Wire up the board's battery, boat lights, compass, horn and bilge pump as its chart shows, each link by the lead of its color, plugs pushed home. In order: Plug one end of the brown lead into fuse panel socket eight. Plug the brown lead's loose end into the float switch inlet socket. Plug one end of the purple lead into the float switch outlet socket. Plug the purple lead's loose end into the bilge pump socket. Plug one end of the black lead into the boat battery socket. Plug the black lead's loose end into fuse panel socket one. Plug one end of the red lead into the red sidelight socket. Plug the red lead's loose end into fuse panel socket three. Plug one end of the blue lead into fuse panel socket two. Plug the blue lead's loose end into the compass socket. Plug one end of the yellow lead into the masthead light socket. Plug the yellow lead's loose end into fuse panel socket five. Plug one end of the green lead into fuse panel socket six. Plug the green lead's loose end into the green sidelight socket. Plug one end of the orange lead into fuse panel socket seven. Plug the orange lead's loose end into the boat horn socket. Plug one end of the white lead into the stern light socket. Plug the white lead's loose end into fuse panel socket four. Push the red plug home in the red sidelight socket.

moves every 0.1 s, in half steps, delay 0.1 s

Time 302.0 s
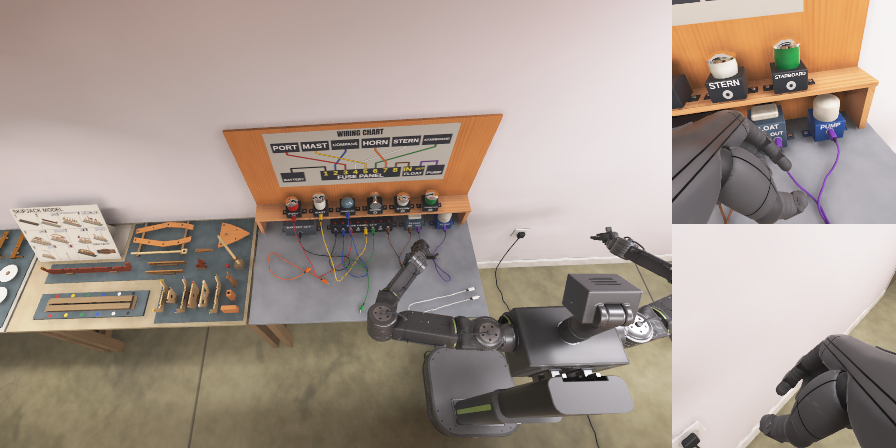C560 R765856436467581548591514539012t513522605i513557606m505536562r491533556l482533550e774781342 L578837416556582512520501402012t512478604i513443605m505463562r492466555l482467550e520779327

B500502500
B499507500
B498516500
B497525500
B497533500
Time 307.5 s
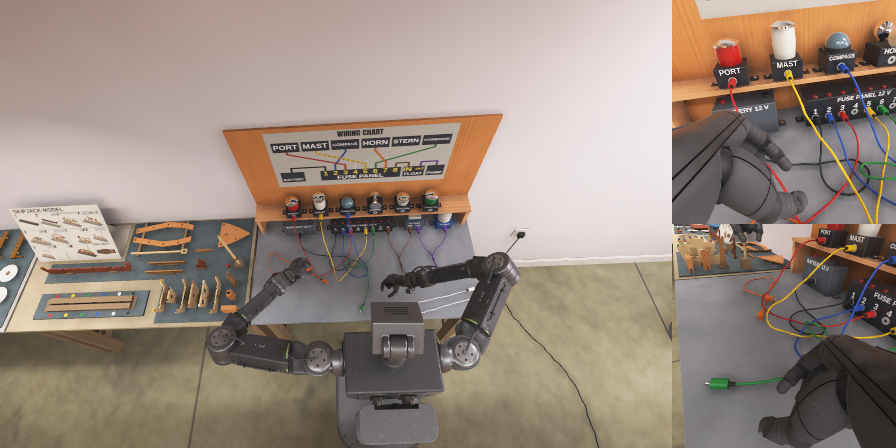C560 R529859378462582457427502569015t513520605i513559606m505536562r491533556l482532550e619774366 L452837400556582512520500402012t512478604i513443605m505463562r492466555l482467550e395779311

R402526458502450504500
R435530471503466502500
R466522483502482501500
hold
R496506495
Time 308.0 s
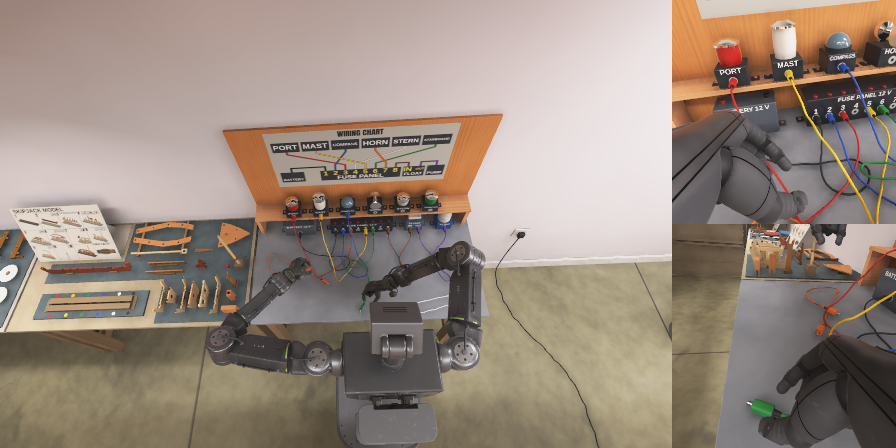C560 R513864371474582449411500545015t513520605i513559606m505536562r491533556l482532550e594773377 L452837400556582512520500402012t512478604i513443605m505463562r492466555l482467550e395779310

hold
hold
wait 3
R504498498
R505498496
hold
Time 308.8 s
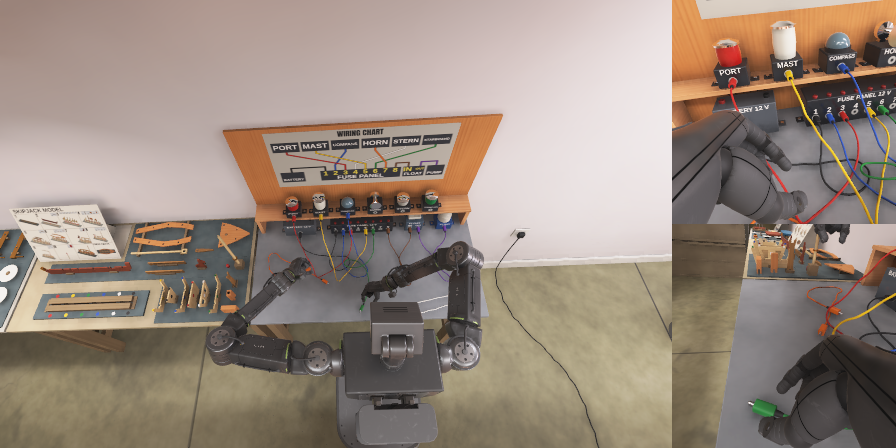C560 R512865371474582448411500545015t513520605i513559606m505536562r491533556l482532550e593774377 L452837400556582512520500402012t512478604i513443605m505463562r492466555l482467550e395779310

hold
hold
R495506497
R488516496
R476528495
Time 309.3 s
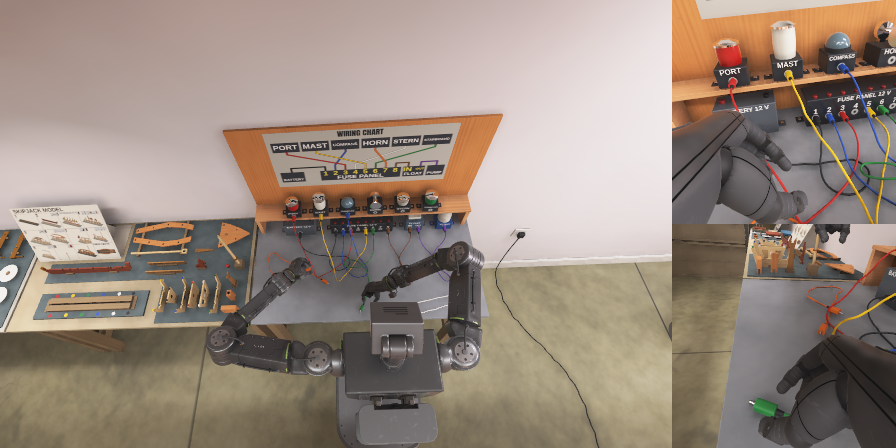C560 R512865371474582448411500545015t513520605i513559606m505536562r491533556l482532550e593774377 L452837400556582512520500402012t512478604i513443605m505463562r492466555l482467550e395779310

R469538495
R470548494
R479554495
R489548495
R497536498
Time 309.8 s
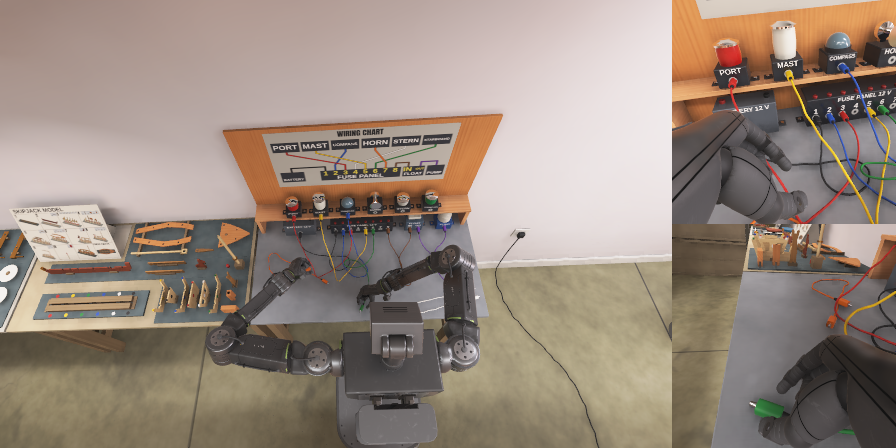C560 R507874370475582448411501545015t513520605i513559606m505536562r491533556l482532550e588782378 L452837400556582512520500402012t512478604i513443605m505463562r492466555l482467550e395779310

R500522497
hold
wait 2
Rt500504500i500496500
Rt500507500i500494500
Ri500493500
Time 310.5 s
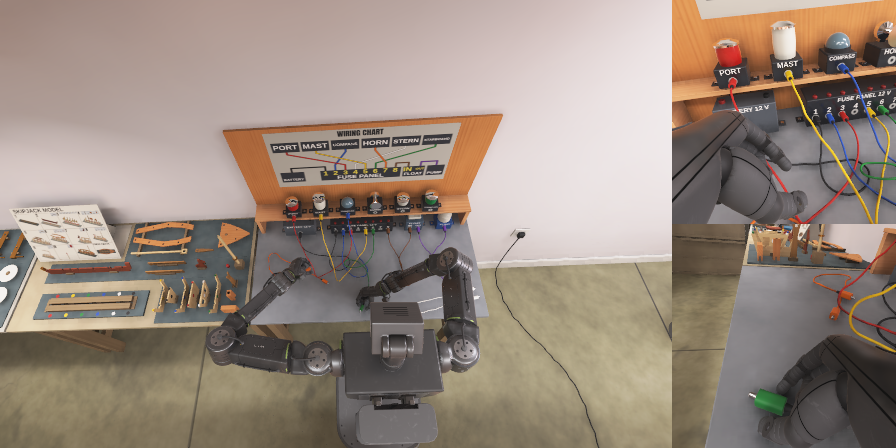C560 R507877370474582448411500545014t513520605i513558606m505536562r491533556l482532550e587786378 L452837400556582512520500402012t512478604i513443605m505463562r492466555l482467550e395779310

Rt499506499i500493499
Rt499506499i500492499
Rt499505500
Rt500503499i501496499
Rt500507498i501492497m500500498r500501498l501501499
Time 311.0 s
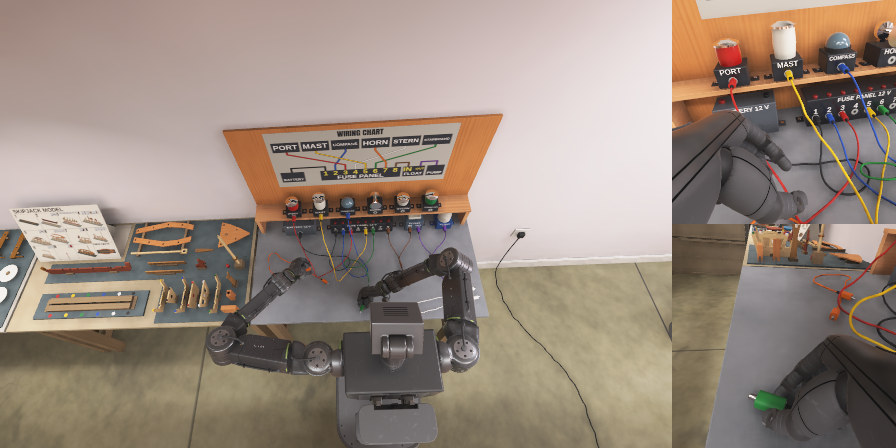C560 R506877370474582449411500545004t513528605i513551606m505536562r491533556l482532550e587786378 L452837400556582512520500402012t512478604i513443605m505463562r492466555l482467550e395779311

Rt500511496i502488495m500500497r500500497l501500498
Rl501500498
Rt500512496i502488496m500500497r500500498l501500498
Rt500510497i502490497r500500498l501500498
Rt500507498i501493498m500500497r500500498l500500498
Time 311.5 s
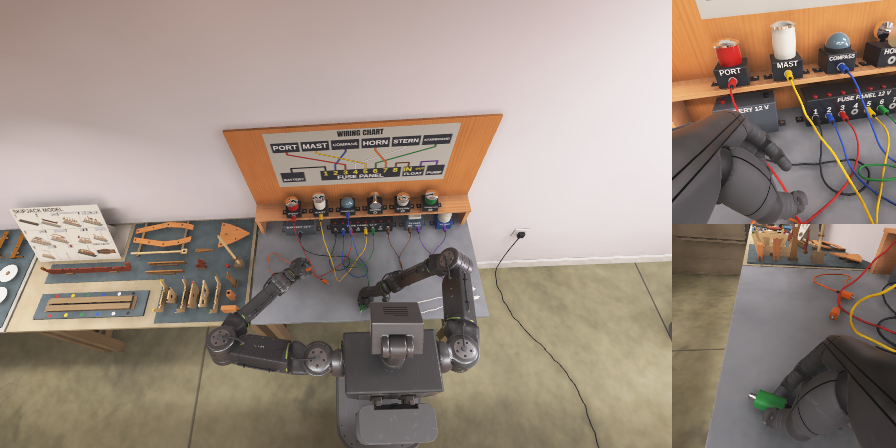C560 R507877370474582448411500545003t514528604i513550605m505537559r492533553l483533548e587786378 L452837400556582512520500402012t512478604i513443605m505463562r492466555l482467550e395779311

Rt500505498i501494498r500500498l500500498
Rm500500498r500501498
Rl500501499
Rt500506499
R503494500
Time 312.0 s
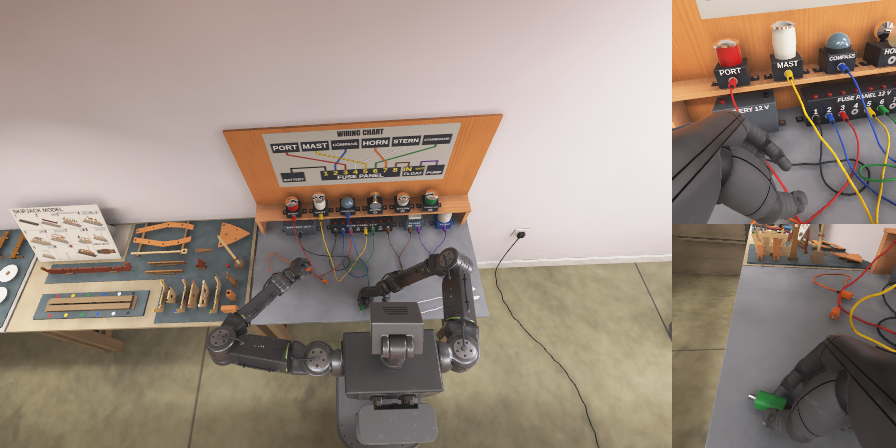C560 R507877370474582449411500545004t514527604i513550605m505537556r492534550l482533545e587787378 L452837400556582512520500402012t512478604i513443605m505463562r492466555l482467550e395779310

R505474503
R507448507
R512416514500504500500
R520394517498514496500
R540382533493532493500t500508497r500501500
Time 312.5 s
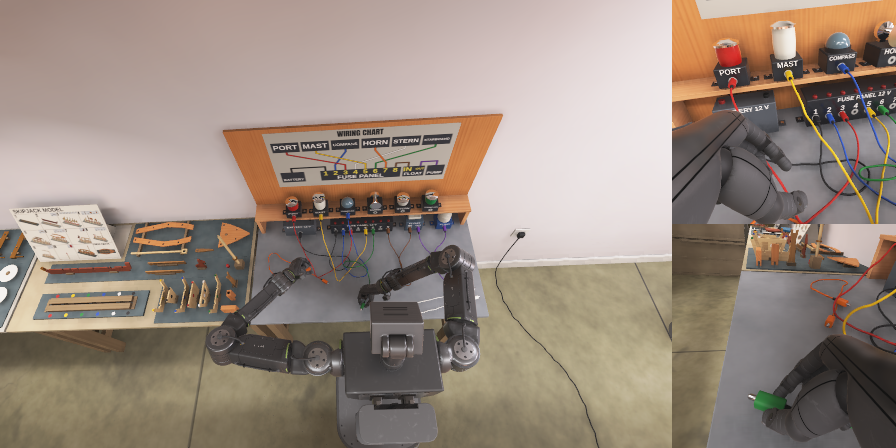C560 R507871371474582449411500545004t513527605i513550605m505537556r492534550l482534545e588781378 L452837400556582512520500402012t512478604i513443605m505463562r492466555l482467550e395779310

R560380550489552488500t501509497i501492498r500501499
R577382564486568485500t501510497i501491497m500501498l500501499
R587388571484576484500t501511497i502489497r500501498
R592394575482582485500t501511497i502488496l500501499
R592400577479584485500t501512496i502487495m500500499l500500499
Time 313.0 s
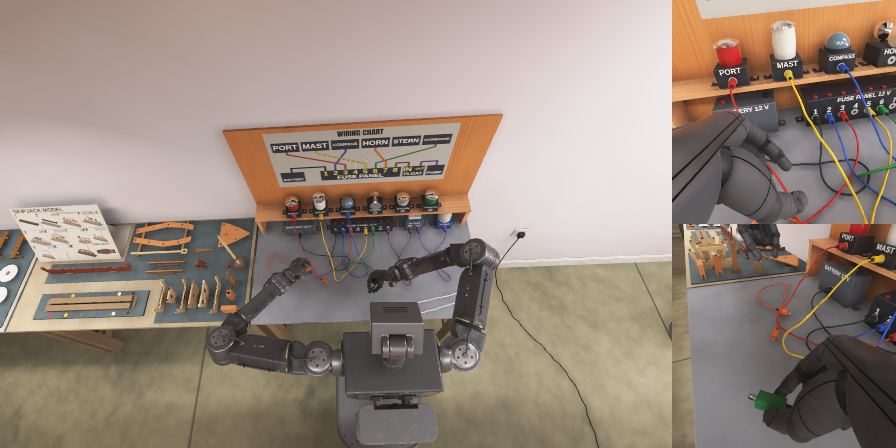C560 R518848382464581454431510572003t513528604i513550606m505538554r492535549l482535544e603760372 L452837400556582512520500402012t512478604i513443605m505463562r492466555l482467550e395779310

R593406580478586487500m500500499l500500499e547408437
R594414581476586488500r500500499e554436438
R595426577476586493500e573478441
R596440575473586496500e579512451
R596452575474586499500e580538459
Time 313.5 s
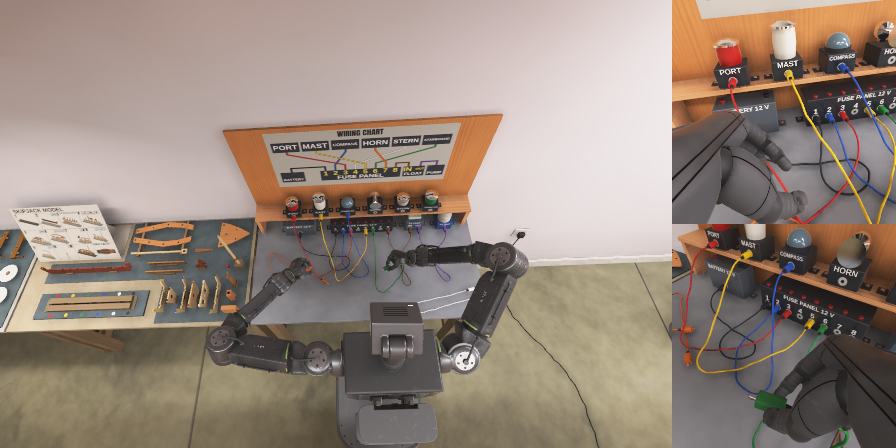C560 R535830398448579468483527595003t513528604i513550605m505538553r492536547l482535543e615744360 L452837400556582512520500402012t512478604i513443605m505463562r492466555l482467550e395779310

R597466578473586500500e571554469
R597480578473588503500e559564478
R597492578475588507500e550570484
R596506580476588510500e540574492
R598518579479588512500e526566498
